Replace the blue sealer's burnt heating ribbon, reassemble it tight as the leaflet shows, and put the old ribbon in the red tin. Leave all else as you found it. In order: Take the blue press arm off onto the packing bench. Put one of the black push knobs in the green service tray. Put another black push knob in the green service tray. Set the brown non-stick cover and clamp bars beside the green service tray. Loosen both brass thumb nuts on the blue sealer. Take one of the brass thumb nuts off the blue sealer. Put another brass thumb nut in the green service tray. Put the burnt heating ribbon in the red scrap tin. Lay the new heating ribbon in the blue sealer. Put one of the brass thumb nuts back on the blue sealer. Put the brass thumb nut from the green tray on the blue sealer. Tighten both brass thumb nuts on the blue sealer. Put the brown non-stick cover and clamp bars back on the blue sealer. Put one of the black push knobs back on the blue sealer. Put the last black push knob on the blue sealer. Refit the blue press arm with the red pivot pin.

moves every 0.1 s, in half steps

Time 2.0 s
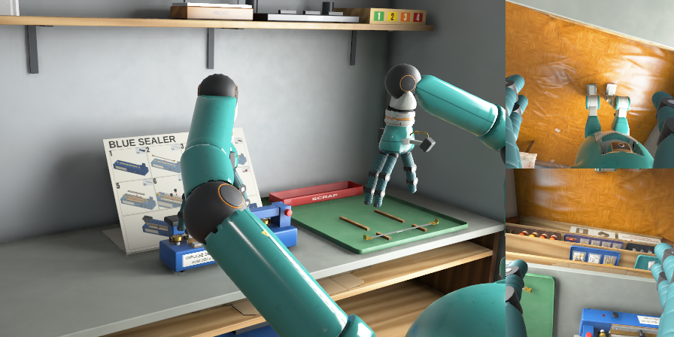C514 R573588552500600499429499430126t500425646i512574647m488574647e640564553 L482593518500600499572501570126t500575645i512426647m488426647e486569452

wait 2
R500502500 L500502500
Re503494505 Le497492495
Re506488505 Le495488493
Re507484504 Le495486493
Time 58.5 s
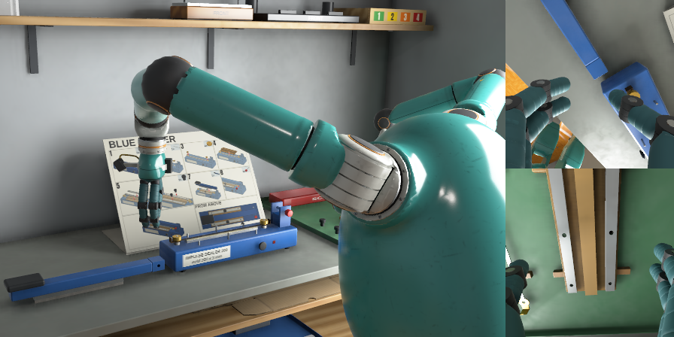C514 R594628672500600500446500584126t500426646i512574646m488573647e653540637 L445608560501600500506500600039t500529645i512472647m488472647e465527491

hold
R480494486t500511500i500490500m500491500 L506506513500488500500t500495500i500505500m500505500
R455486470t500513500i500488500m500488500 L513514526500476500500
R433480455i500489500m500488500 L522524542499460499500t500495500i500505500m500505500e511500549
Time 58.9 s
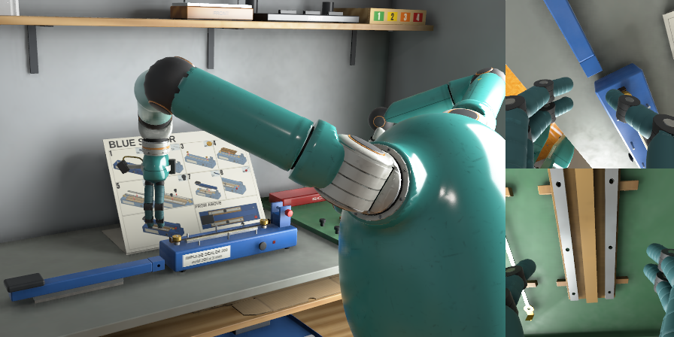C514 R587626667500600500446500584110t500436646i512564647m488563647e651539638 L447610564501600500493500600032t500525645i512476647m488476647e465528494

R420476446t500508500i500489500m500489500 L528528556500448500500i500502500m500502500
R412474439t500506500i500489500m500489500 L530528561500442500500t500490497i500508498m500508498
R410474438t500506500i500489500m500488500e435480520 L529530557500444500500t500497499i500503499m500503499
R410472438t500506500i500489500m500489500e425474518 L523524544500458500500t500491497i500507498m500507498
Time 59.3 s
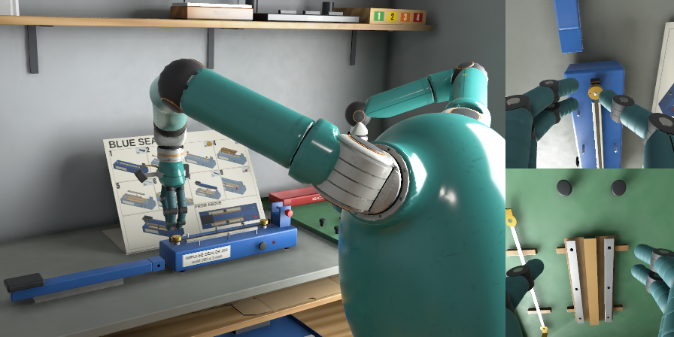C514 R568620654500600500446500584090t500443646i512552647m488551647e639536643 L454617576501600499454501589020t500518644i512481645m488481645e469529507

R410472438t500506500i500489500m500488500 L515514529500472500500t500504502i500498501m500498501
R410474438t500507500i500489500m500488500 L508508515500486500500
R410474438t500508500i500488500m500488500
R410472438t500509500i500488500m500488500e412474500
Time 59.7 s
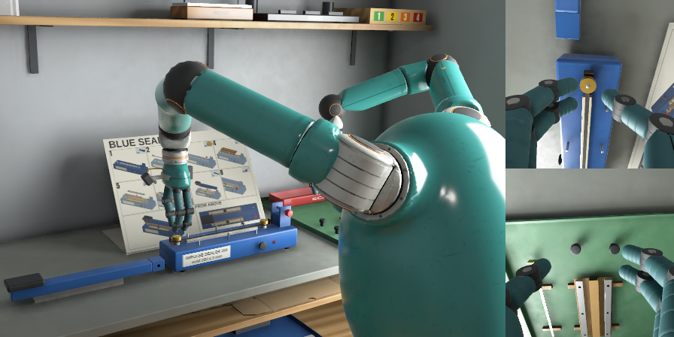C514 R548615640500600499446501584069t500452646i512539647m488537647e621531645 L455618579501600499446501584025t500522646i512480646m488480646e470531512

R410474438t500509500i500488500m500488500 L500498500500500500500t500501500
R410480438t500509500i500488500m500488500
R409486436499500501500t500509500i500488500m500489500
R409492436t500512500i500494500m500494500
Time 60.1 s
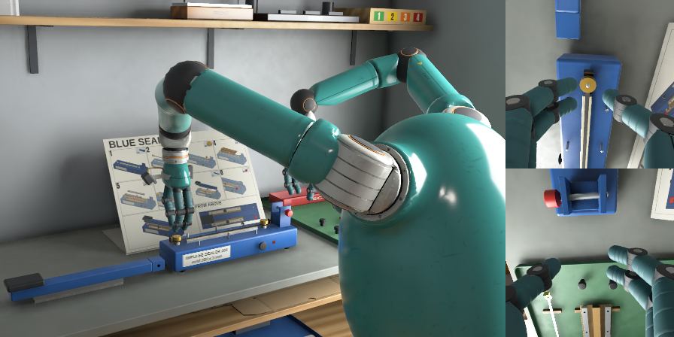C514 R529611627501600499446501584045t500462646i512525647m488524647e600528643 L455618579501600499446501584026t500522646i512479646m488479646e470530512

R409498436t500512500i500494500m500496500e404494473
R409506436t500513500e404498467
R416514441t500504499i500495499m500496499e411508466
R440530457t500512496i500489497m500489497e433518476
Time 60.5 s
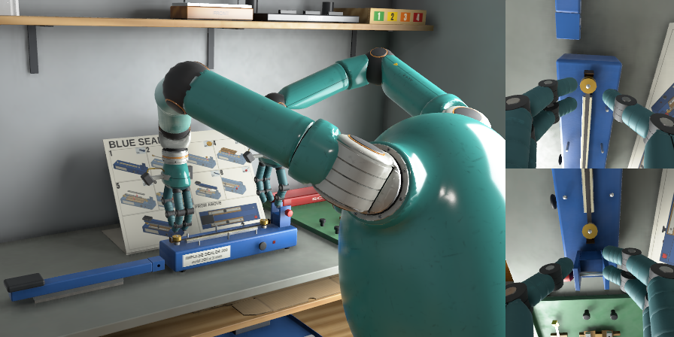C514 R510613613501600499446502584029t500474646i512520647m488520646e578528637 L455618579501600499446501584026t500522646i512479646m488479646e470531512

R465536475t500504499i500498499m500498499e458520486
R485528489t500511497i500494498m500495498e480516496
R496510498t500499502i500505502m500506502e497504500
Ri500505501
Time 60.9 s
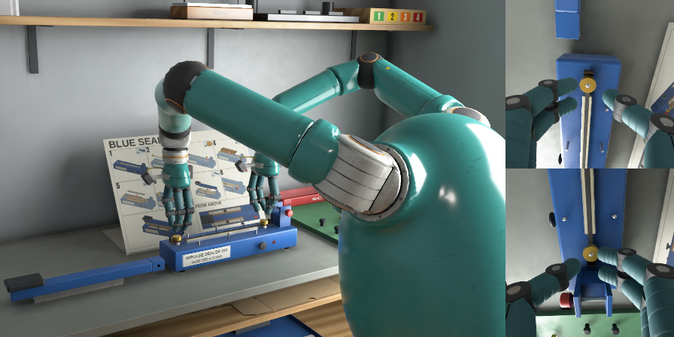C514 R507617611500600499446501584019t500481644i512517646m488518646e572531635 L455618579501600499446501584026t500522646i512479646m488479646e470530512

hold
Rm500502500
Rt500499500
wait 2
R501516499t500502500i500498500m500498500 L500516500t500499500
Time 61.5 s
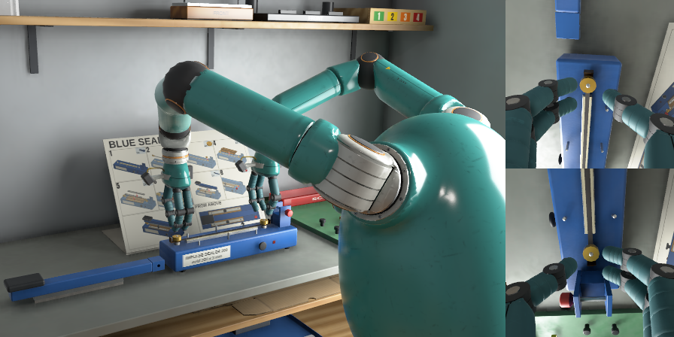C514 R507617611500600499446501584025t500478646i512521646m488521646e572531635 L455618579501600499446501584026t500522646i512479646m488479646e470531512

R501532499t500504499 L500532500t500496499i500503500m500503500
R500536500t500501500 L500536500t500498500i500502500m500502500
R500528500501500501500t500505498i500497499m500497499 L500528500t500495498i500504499m500504499
R500516500t500499500i500499500m500500501 L501516499t500501500i500500501m500500501
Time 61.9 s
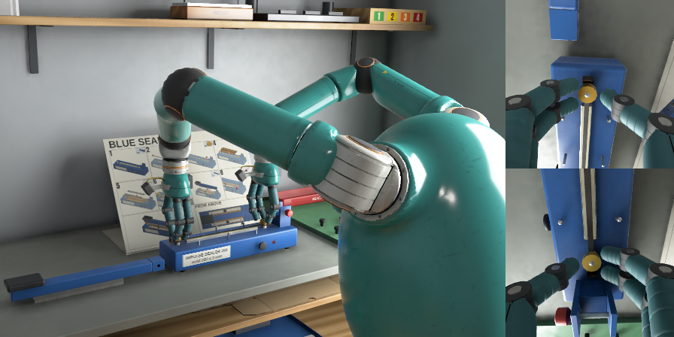C514 R507624611500600499446501584021t500481645i512519646m488519646e571534635 L455625579501600499446501584021t500519645i512481646m488481646e469534513

R501506499 Lt500501500i500499500m500499500
Ri500501501m500501501 Lt500502501
Rt500499501 L500500500500502500500
hold
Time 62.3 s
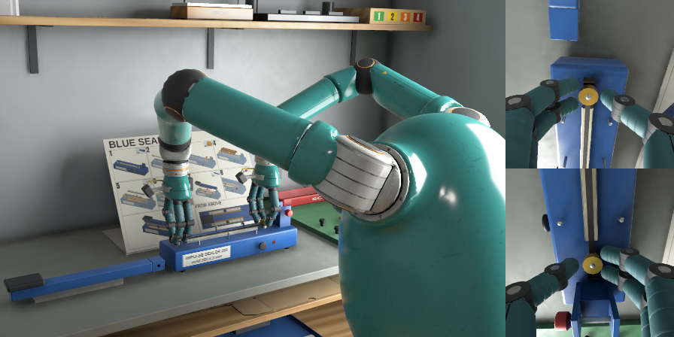C514 R507625611500600499446500584022t500480645i512519647m488519647e571535635 L455625579501600499446501584022t500520645i512481646m488481646e469534513

hold
Rt500504500i500496500m500494500 L500500500t500496500i500504500m500504500
Rt500505500i500495500 Lt500495500
Rt500505500i500495500m500494500 Li500504500m500504500
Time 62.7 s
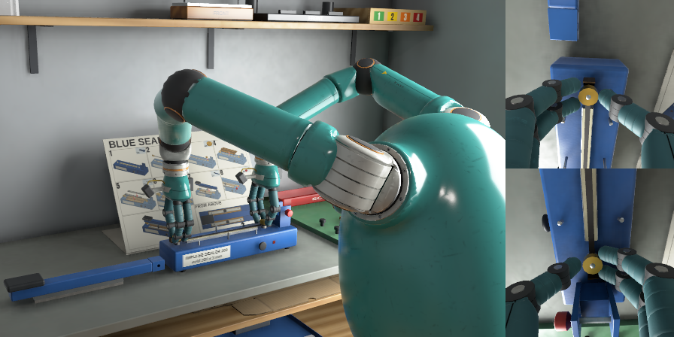C514 R507625611500600499446500584015t500483646i512516647m488516648e571535635 L455625579501600499446501584016t500517645i512483646m488483646e469534513

Rt500505500i500495500m500498499 Li500504500m500504500
Rt500501500i500494500m500499499 Lt500501500i500504500m500504500
Rt500506498i500496499m500493498 Li500505500m500500501
Rt500516492i500488494m500484494 Lt500494498i500503499m500503499
Rt500522489i500484492m500479492 Lt500482492i500510495m500511495
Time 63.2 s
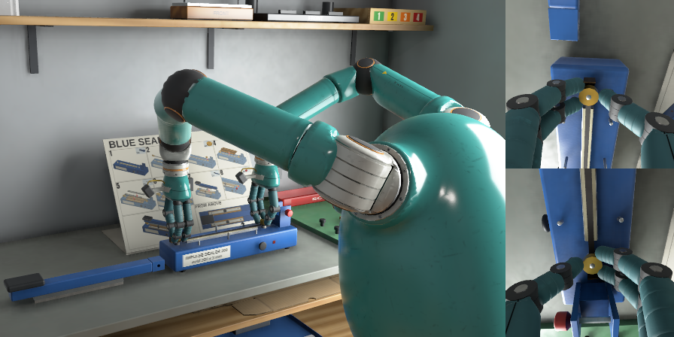C514 R507625611500600499446500584011t500486646i512513647m488515647e571535635 L455625579501600499446501584014t500517646i512487647m488485647e469534513

Lt500473486i500518491m500520491
Lt500479490i500515493m500516493
R501498501500498500500i500488495m500480491 L500500500500496500500t500478489i500516493m500516493
R501498501500484500500t500523488i500487494m500478490 L500498500500484500500t500476488i500518492m500518492
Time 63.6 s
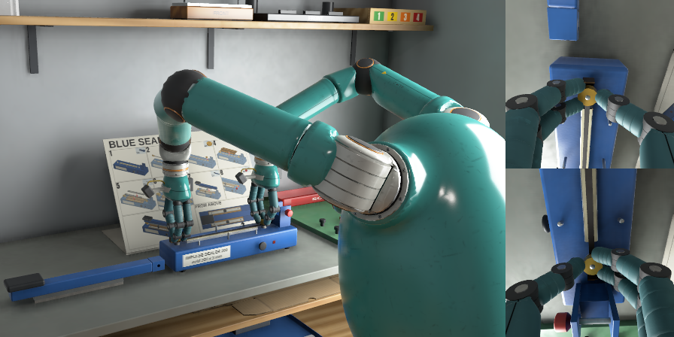C514 R507625611500600499446500584009t500487645i512510645m488515647e571535635 L455625579501600499445501584010t500514645i512487646m488487646e469534513

R501500501500468500500t500526486i500485493m500475489 L499498499500468500500t500473486i500520491m500521491
R501500501500458500500t500528484i500483492m500473487 L501498499500458500500t500473485i500520490m500522490
R501498501500454500500t500523487i500487494m500478490e501502501 L501498499500454500500
R500498500500452500500t500520490i500489496m500482492 L501500499500454500500i500519491m500522489
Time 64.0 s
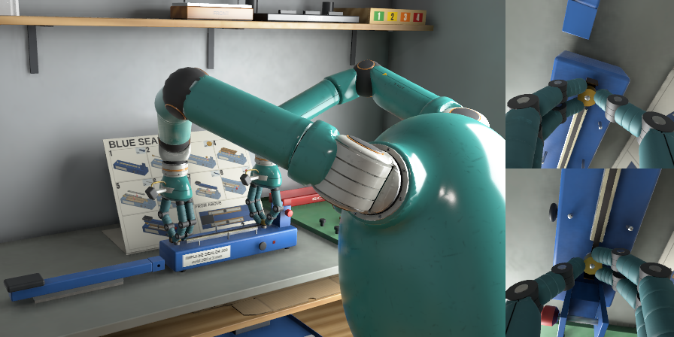C514 R507625611500600499424500565007t500487645i512510645m488513647e571536636 L455625579501600499424501565008t500513644i512489645m488487646e470533514

R500498500500452500500t500521489i500488495 L501500499500454500500
R500500500500458500500m500482492 L500498500500456500500
R499500501500464500500t500523488i500485493m500480491 L501500501500464500500
R500500500500478500500t500525487i500484493m500479490 L501500501500478500500
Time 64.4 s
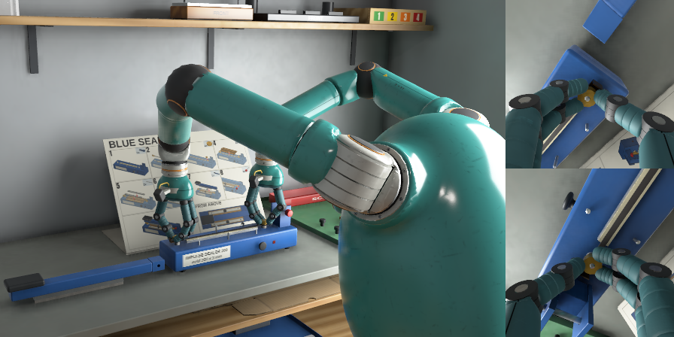C514 R508625612499600499407500538008t500487645i512511646m488513647e572537637 L455625578501600499407501538007t500513644i512490645m488487646e471532514

Rt500527485i500482492m500477489 Lt500476487i500515493m500520491
Rt500528484i500481491m500476488 Lt500474485i500517491m500522490
hold
Rt500522489i500486494m500482492 Lt500480490i500514494m500517493
R497498500t500508497i500495498m500494498 Lt500493497i500505498m500506498
Rt500499500i500501500m500501500 L501498501t500501500i500499500m500499500
Rt500498500i500502500m500502500 Lt500502500i500498500m500498500
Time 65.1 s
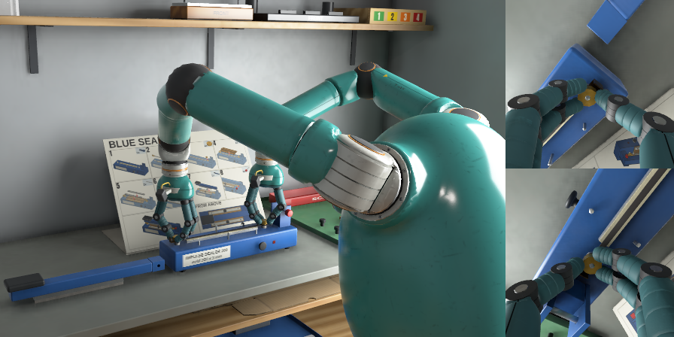C514 R507625612499600499406500535010t500485645i512512646m488513647e572538637 L455625578501600499406501535010t500515645i512489646m488486646e471532514

Rt500497500i500503500m500503500 Lt500503500i500497500m500497500
R500500500i500504500m500503500
Rt500498499m500503500
Lt500499500
Rm500502500 Lt500499500
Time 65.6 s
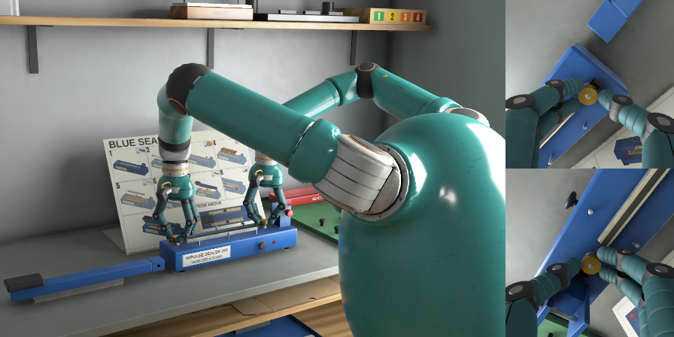C514 R507625611499600499406500535018t500481645i512516646m488518647e572538637 L455625579501600499406501535015t500517645i512485646m488483646e471532514

Rt500499500i500502500
Ri500502501
Rt500499501
R500496500 L500498500
R500486500i500501500 L500486500
R500476500 L500474500
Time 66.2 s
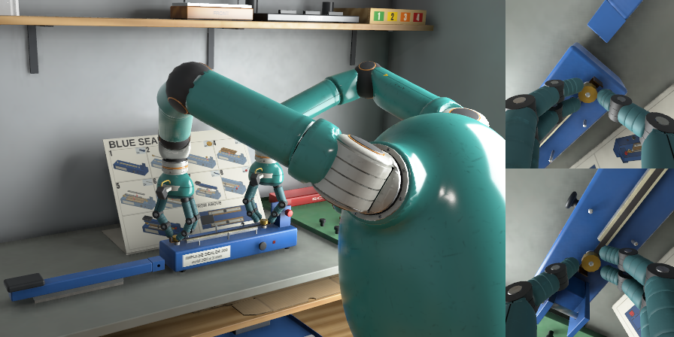C514 R507623612499600500406500535021t500480646i512518647m488519647e572537637 L455623579501600499406501535015t500516645i512486646m488483646e471531514

R501480501 L500480500i500498500
Lt500502500i500497500m500499500
R500500500
Lt500503501i500498501
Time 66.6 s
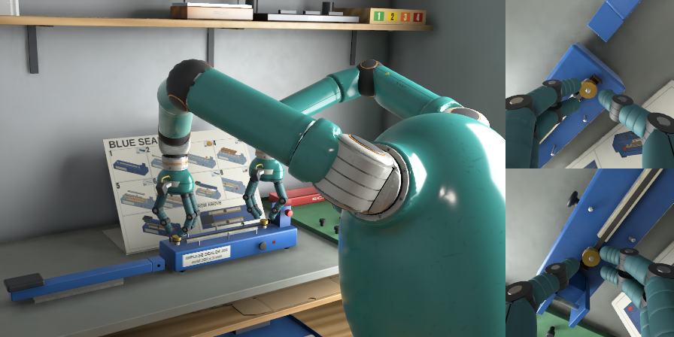C514 R507621612499600499406500535021t500480646i512519647m488519647e573536637 L455622579501600499406501535018t500518645i512483646m488482646e471530514

R499500499500500497500t500504500i500496500m500494499 L500498500500500503500t500497501i500503501m500503501
R499498499506500489500t500505500i500495500e476490482 L501498499503500513500m500504501
R499496499514500480500t500505500m500494500 L501498499506500524500t500495500i500505500m500504500
R499494499517500474500t500505500i500495500m500495500 L501498499507500529500t500495500i500506500m500506500e516468500
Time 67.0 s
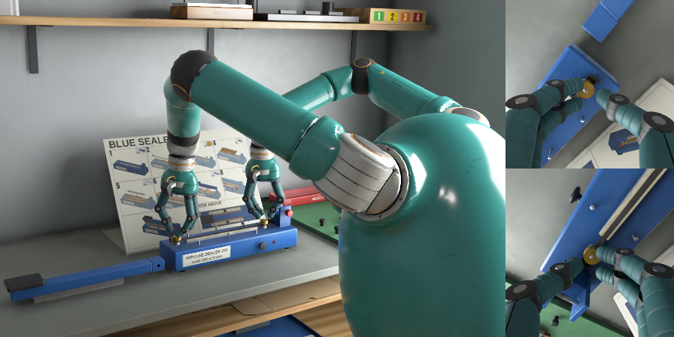C514 R508620611510599506407507535011t500485646i512514647m488513647e568534633 L455621579489599502407489535011t500514646i512486647m488486647e473526514

R499496499517500474500t500505500i500495500m500496500 L503498500507500529500t500496499i500503499m500503499e513476499
R499498499516500475500t500503499i500498499m500497499 L501498499507500529500t500488495i500509496m500510496e511480501
R499498499515504478500t500510496i500492497m500492497 L501498501503508527500t500497499i500503499m500503499e507488499
R500500500515522490500t500503499i500498499m500497499 L501498501489546521500t500491496i500508497m500508497
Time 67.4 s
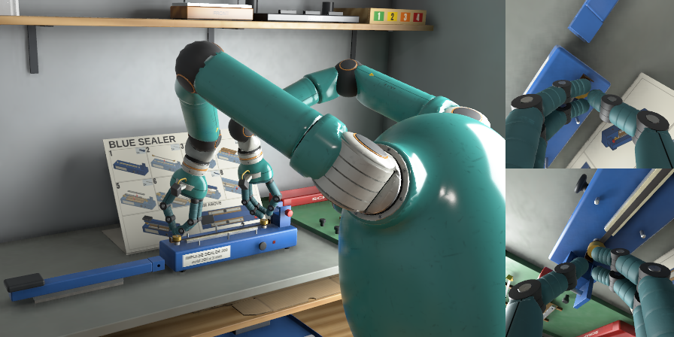C514 R508620612527595516410519539000t500492644i512509645m488508645e557535625 L455621579469595506414469540000t500507643i512493645m488493645e475522514

R499498499515540502500t500508497i500494498m500494498 L501496501474586513500t500503501i500498501m500498501
R501500499515548508500t500510496i500492497m500492497 L501500501464604508500t500495498i500503499m500503499
R500500500515550511500t500496502i500502502m500503502 L501500501463608506500t500503502i500498502m500498502
R499502499515550511500 L503500503464608508500t500497499i500503499m500503499
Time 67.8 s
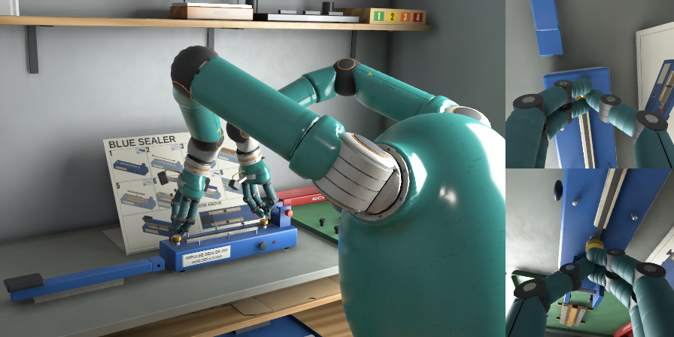C514 R508620612528594517430508571000t500494643i512506645m488506645e556534623 L455620579469595506470484594000t500506643i512493645m488493645e474524512

R499502499515550511500e496488490 L503502500464608508500t500494497i500506498m500506498
R499502499514550509500 L504502499463608509500t500505502i500497501m500497501
R499500499514550509500m500501500 L501502499463608509500t500506503m500496502
R499502499515550511500 L503504497464610508500e495506497
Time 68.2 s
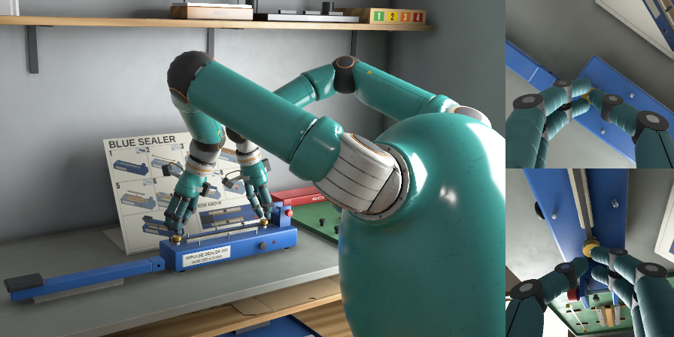C514 R507620611528595517461495592002t500490645i512509647m488509647e555533621 L456621579468595506549511586000t500509645i512492646m488492646e472526511

R499502501515550511500 L501502499464610508500
R500502500515550508500e495490488 L501498499464610508500
R499500499516550509500 L501498499464608508500
R497498500515550511500 L500498497463608509500
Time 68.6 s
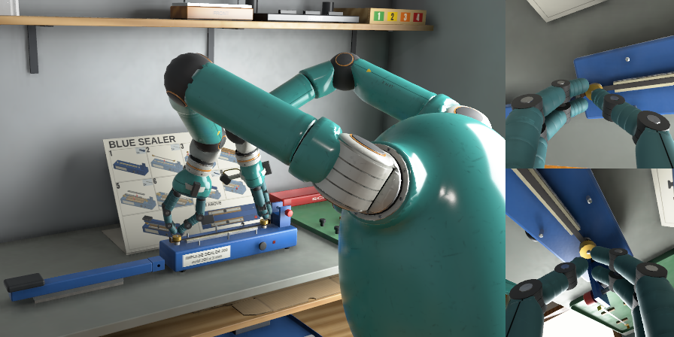C514 R507620611528594517498482598002t500490645i512509647m488509647e554530619 L456621579468595507594530518002t500510645i512491646m488491646e471527510

R499500501514550509500 L500500497463610509500e497502497
R499500501514550509500 L500500497463610509500
R499500499515548511500 L499500496464608508500
R500498500515548511500e497484487 L497502497464608508500e496504496
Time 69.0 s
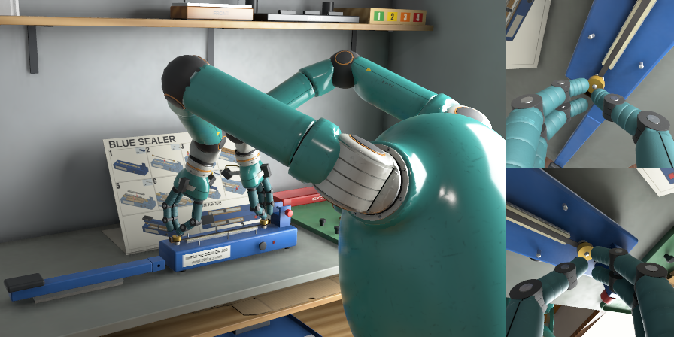C514 R507620611528595517536474590002t500490645i512509647m488509647e554529618 L456621578468595507572529437002t500510645i512491646m488491646e470528509

R499498501516550509500 L497502497463608509500
R499498501516550509500 L499500499463608509500
R499500501514546509500 L497500500466602506500
R500510500508528506500 L497508500477564504500
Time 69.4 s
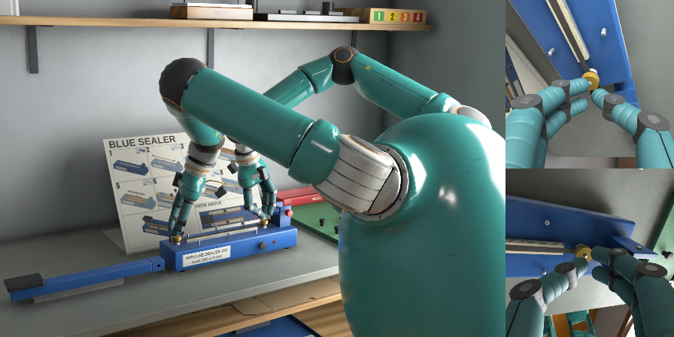C514 R506620611528594517566468568002t500490645i512509647m488509647e553527615 L455621578469595507507509401002t500510645i512491646m488491646e469529508

R500516500 L500516500
R500512500499496499500 L501514501500498500500e504500507
R501508501493482495500 L501512499506482498500i500499501
R503508500485452489500 L501510499516450497500i500498502
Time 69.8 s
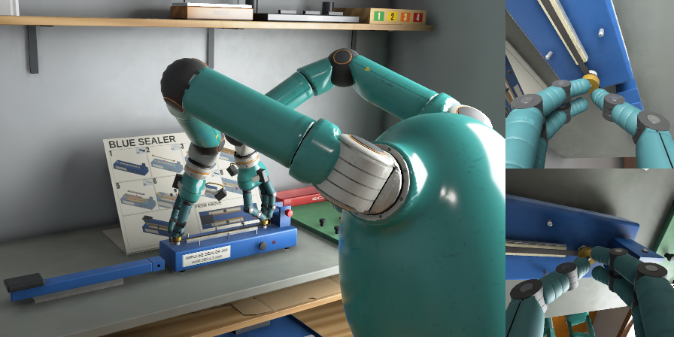C514 R506622611527595517559469574000t500492644i512509647m488509647e552528615 L455622578468595507513511401001t500510645i512493645m488491646e469529509

R506508500477422483500e503514516 L501510499526420493500
R506508500470402478500t500496502e506518519 L503508500533402492500i500496503
R506506500467392478500t500494503e507520520 L503506500536392492500i500494504
R506504500466388477500t500492504 L501504504537388491500i500493504
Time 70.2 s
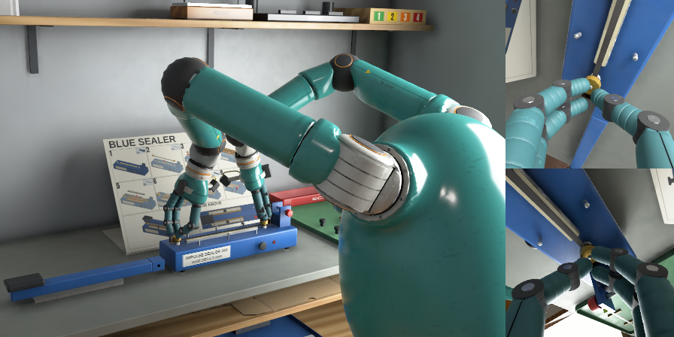C514 R507622611527595517490485598000t500493644i512510647m488509647e554531619 L456622577468595506575529440002t500510645i512491647m488491646e470529509

R506504500466388477500t500492504 L501504507537390491500i500497501
R503504500466388477500i500498499e506518519 L499506508539390492500i500500499e505498509
R503504500466390477500t500500499i500496499 L497506508539388492500i500502499
R503506500466390477500t500503499i500495499 L494508505539388492500t500501501
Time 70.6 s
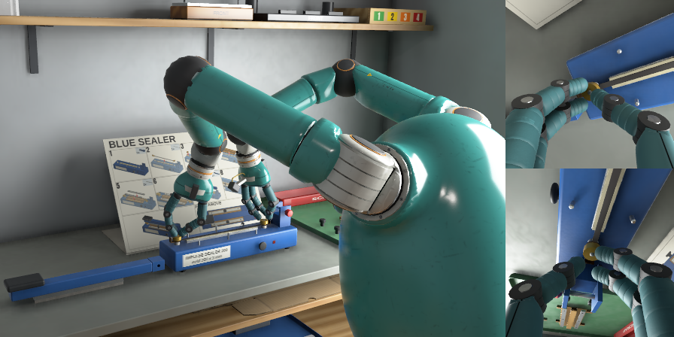C514 R507621612527595517420512559007t500487646i512514647m488509647e555535623 L457622579469595507593529522002t500509645i512490647m488491646e470528510

R504508502467390475500i500493499e505520514 L493506504537388491500e505500506
R506510500467388475500e504518510 L494506502536388492500t500502502e507496507
R507510502466388474500i500493499e502522511 L496506501537388494500
R505510506467388475500i500495499e503522513 L497506503539388492500
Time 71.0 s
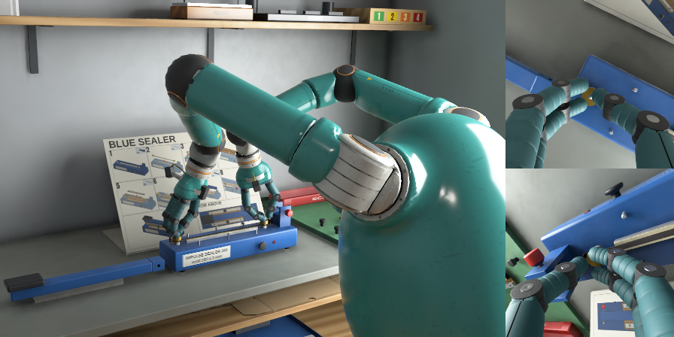C514 R507622612527595517407531478001t500490646i512507646m488509647e556539625 L455622579468594506545509589004t500511646i512491647m488489647e471528511

R501506507469390477500e504520510 L499504501537390491500
R501504504467390475500 L499502501537390491500t500500499
R500502503466388477500i500502501m500502501e502516506 L498504504540388491500t500499499m500503500e505494506
R497500503466388477500i500503501m500504502 L498506504540388491500m500505499
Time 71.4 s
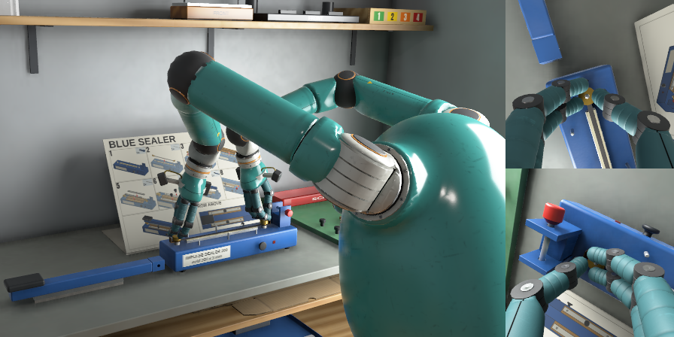C514 R508622612528595517460527413000t500490646i512506646m488506645e557542627 L455622578468595506466482592006t500511646i512491647m488486648e472526512

R496500501467388478500i500503501 L496506504539388492500
R496504501467390478500m500506502e498514504 L496508504537388491500m500508499e505496509
R497504500467390478500m500508503 L494508502539388492500m500509498e508492509
R497506500469390477500i500501500 L493506501539388492500m500511498e508492506
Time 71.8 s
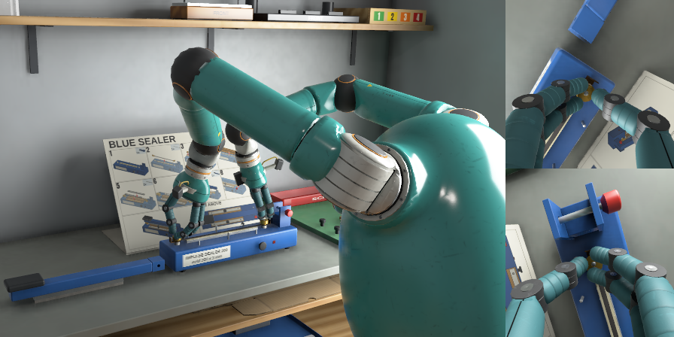C514 R507622613527595517541505409000t500490646i512508647m488504644e557545628 L456623578469595506411468532005t500511646i512490647m488486648e473525513

R499506499469390477500m500510504 L493504501539388492500i500501499m500511497
R497508497466390477500m500512505 L491502502539386492500m500511496
R499508499466390477500m500512505 L491502502537388494500m500512495
R500506497469390477500m500512505e499510501 L491502502537388494500m500512495
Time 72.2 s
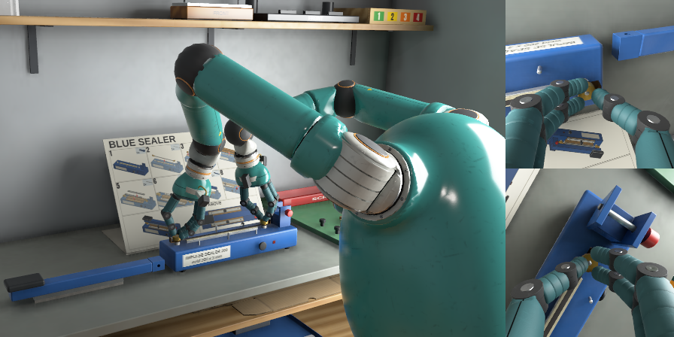C514 R506622612528595517593478470004t500490646i512509646m488512648e557549629 L456623578469595506418477448004t500511646i512490646m488488648e475523513

R500504497471398480500t500500499m500509503 L491500502536394495500m500512495
R500502497480434486500m500497499 L489498502524432497500m500511495
R500500497492472494500m500494497 L490496498511470501500i500503500m500506497
R501494499499494499500m500493497 L492490497504492502500m500496502
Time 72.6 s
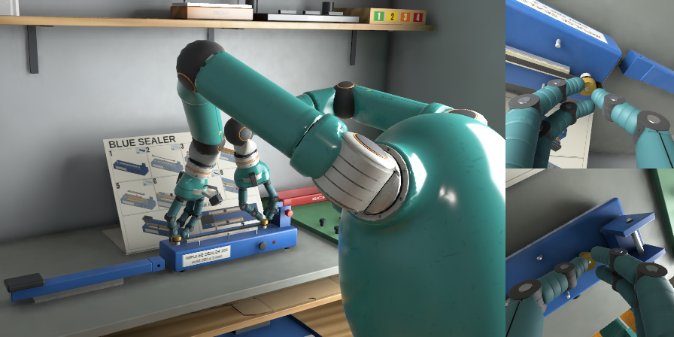C514 R506622612528595517595470512004t500489645i512509646m488512647e557549629 L456622578469595507446488417001t500511646i512486648m488498643e476521514

R501488499500502500500 L493486498500500500500i500506499m500493503
R500490500 L494490500499502501500i500508498m500493503
Rm500499500 Li500505498
Li500500499
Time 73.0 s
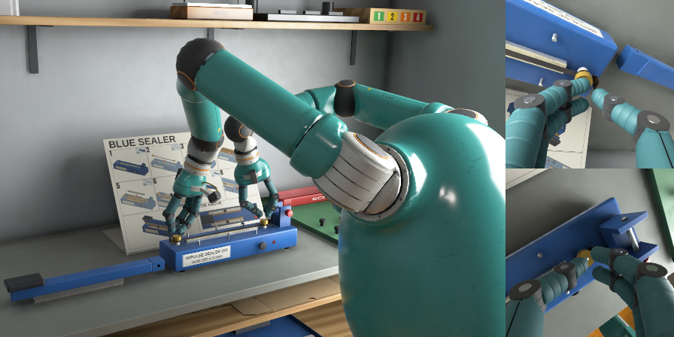C514 R506620612528595517595470511003t500489645i512509646m488510646e557548629 L455620578468595506445487418001t500511646i512493646m488491647e476521513

hold
hold
R500502503514546509500e499492499 L500500500484544503500e499502501
R501504504526592517500 L499502501468590507500
R501502504531608520500e500488497 L498502504464608508500
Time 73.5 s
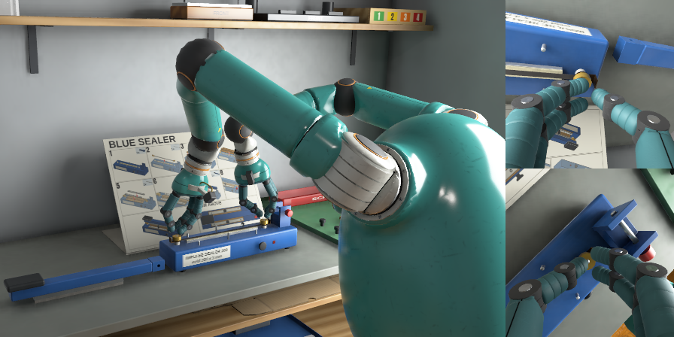C514 R506620612528595517594477476003t500489645i512509646m488509646e557548629 L455620578468595506422477442002t500511646i512491646m488491647e475521513

R503500503533608522500 L498502504464610508500
R501498501533608522500 L500502503463608509500
R501500501531610520500e499486496 L500504503463610509500
R503498503531610520500 L501500504464610508500e496506498
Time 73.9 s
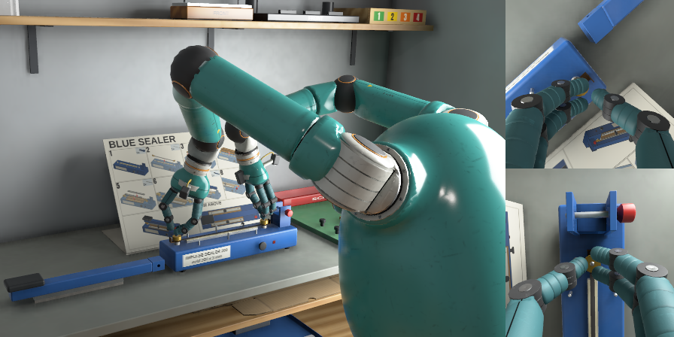C514 R507620613528594517547502412003t500489645i512509646m488509646e557545628 L455620579468594507409467524002t500511646i512491646m488491647e473524512

R503498500533610522500 L501500501461610508500
R503498500533610522500 L501498501463610509500
R504502499533610522500e500488497 L503502500463610509500
R503502500533608522500 L503500500463608509500
